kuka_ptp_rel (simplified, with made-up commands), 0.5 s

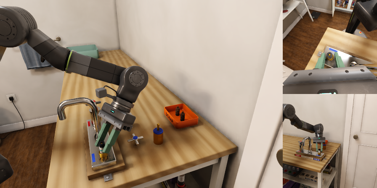R joints 49 57 56 -23 100 -33, 306 -504 893, -63 14 -77, 22 98 0, 31. Torso joints 378. Camera 22 -834 1262, 76 49 -44, 52 -85 -5

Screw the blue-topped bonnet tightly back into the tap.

PTP_REL {A1 -0.02, A2 -1.37, A3 -0.88, A4 -0.16, A5 2.15, A6 -0.89}
GRIP(46.5)
